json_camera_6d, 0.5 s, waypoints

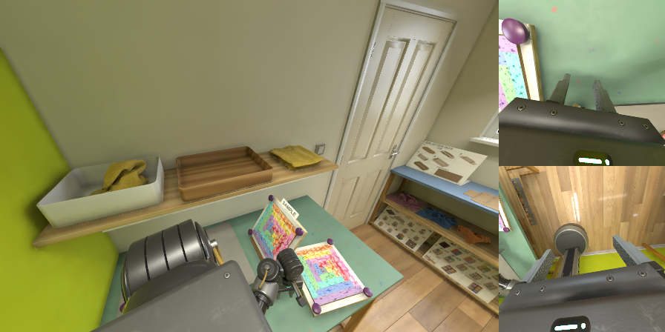R 492 412 65, 0 88 47, 49 41 -77, 110. L 142 523 676, 1 88 47, -99 7 -12, 43. Base. Head 61 28. Camera 848, 0 -88 -47
{"right": {"position": [0.492, 0.412, 0.065], "rotation": [0.874, -0.227, 0.430, 0.486, 0.410, -0.772], "gripper": 0.110}, "left": {"position": [0.142, 0.523, 0.676], "rotation": [0.136, 0.462, -0.877, -0.991, 0.069, -0.117], "gripper": 0.043}, "base": [0.000, 0.000, 0.000], "head": [1.063, 0.488]}

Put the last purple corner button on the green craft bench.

{"right": {"position": [0.492, 0.412, 0.064], "rotation": [0.874, -0.230, 0.428, 0.486, 0.410, -0.772], "gripper": 0.110}, "left": {"position": [0.024, 0.503, 0.716], "rotation": [0.823, 0.264, -0.503, -0.569, 0.385, -0.727], "gripper": 0.043}, "base": [0.000, 0.000, 0.000], "head": [1.061, 0.490]}
